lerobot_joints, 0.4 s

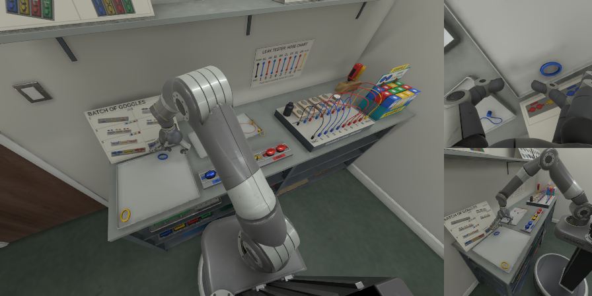R joints -24 37 1 94 -13 55 -56, 593 259 893, 1 3 -100, 41 91 4, 51, tips 0 -38 160, 30 125 157, 0 36 162, -30 125 157. Torso joints 729. Base. Camera 14 139 1592, 61 -15 -78, -24 -97 0
{"j1.pos": -24.3, "j2.pos": 37.0, "j3.pos": 1.2, "j4.pos": 94.4, "j5.pos": -13.5, "j6.pos": 54.9, "j7.pos": -55.9, "grip.pos": 33, "thumb_x.pos": 0.0, "thumb_y.pos": -38.4, "thumb_z.pos": 159.9, "index_x.pos": 30.3, "index_y.pos": 124.7, "index_z.pos": 157.0, "middle_x.pos": 0.0, "middle_y.pos": 35.7, "middle_z.pos": 162.4, "ring_x.pos": -30.3, "ring_y.pos": 124.7, "ring_z.pos": 157.1, "t1.pos": 729.4, "forward.pos": 0.0, "left.pos": 0.0, "turn_left.pos": 0.0}

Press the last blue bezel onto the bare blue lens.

{"j1.pos": -24.1, "j2.pos": 41.7, "j3.pos": 5.5, "j4.pos": 86.4, "j5.pos": -18.4, "j6.pos": 59.6, "j7.pos": -69.4, "grip.pos": 34, "thumb_x.pos": 0.0, "thumb_y.pos": -38.5, "thumb_z.pos": 159.8, "index_x.pos": 30.3, "index_y.pos": 124.0, "index_z.pos": 157.2, "middle_x.pos": 0.0, "middle_y.pos": 36.6, "middle_z.pos": 162.5, "ring_x.pos": -30.3, "ring_y.pos": 124.5, "ring_z.pos": 157.6, "t1.pos": 729.4, "forward.pos": 0.0, "left.pos": 0.0, "turn_left.pos": 0.0}
